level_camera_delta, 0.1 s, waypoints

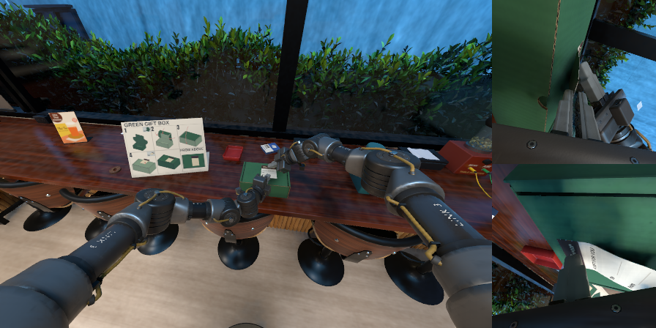R 127 550 639, -53 74 42, -13 42 -90, 0. L 101 544 548, 46 20 87, 3 -98 21, 5. Base. Head 0 40. Camera 652, 0 64 77, 100 0 0

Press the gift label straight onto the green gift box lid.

R501502500500500500501 L500500500499499500509 B500500500 E498500
